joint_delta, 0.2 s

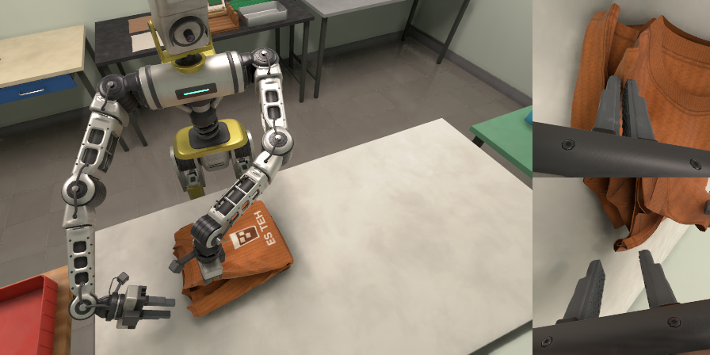R joints 63 30 -93 26 -22 72 -48, 570 -222 69, 15 84 -53, -34 54 77, 36. L joints 75 -5 -90 51 79 -67 -24, 534 -97 117, 12 -22 -97, -98 -17 -9, 5. Torso joints 484. Base. Camera 862 19 912, -61 14 -78, 27 96 -4

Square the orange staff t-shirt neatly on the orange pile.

R501514503529497483483497 L500500500500500500500497 B500500500
